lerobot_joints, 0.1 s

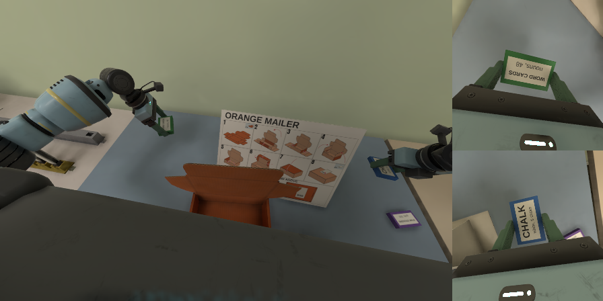R joints 128 77 -122 105 76 -56 39, 502 -467 896, 35 -3 -94, -10 -100 0, 54. L joints 82 56 -59 88 86 -78 -40, 554 339 897, 14 -31 -94, -91 -41 0, 90. Torso joints 438. Base. Head 10 55. Camera 167 13 1339, 57 10 -82, 18 -98 0
{"right_j1.pos": 128.0, "right_j2.pos": 76.5, "right_j3.pos": -121.9, "right_j4.pos": 104.9, "right_j5.pos": 75.8, "right_j6.pos": -55.8, "right_j7.pos": 38.9, "right_grip.pos": 50, "left_j1.pos": 81.8, "left_j2.pos": 56.4, "left_j3.pos": -58.7, "left_j4.pos": 88.3, "left_j5.pos": 85.9, "left_j6.pos": -78.3, "left_j7.pos": -39.8, "left_grip.pos": 81, "t1.pos": 438.5, "forward.pos": 0.0, "left.pos": 0.0, "turn_left.pos": 0.0, "pan.pos": 10.3, "tilt.pos": 54.9}

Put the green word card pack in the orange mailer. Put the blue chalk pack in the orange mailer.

{"right_j1.pos": 128.4, "right_j2.pos": 77.5, "right_j3.pos": -121.9, "right_j4.pos": 105.9, "right_j5.pos": 75.4, "right_j6.pos": -56.0, "right_j7.pos": 39.0, "right_grip.pos": 46, "left_j1.pos": 81.7, "left_j2.pos": 57.2, "left_j3.pos": -58.6, "left_j4.pos": 89.8, "left_j5.pos": 85.9, "left_j6.pos": -78.2, "left_j7.pos": -39.0, "left_grip.pos": 77, "t1.pos": 438.5, "forward.pos": -11.9, "left.pos": -2.0, "turn_left.pos": 0.3, "pan.pos": 10.3, "tilt.pos": 54.9}
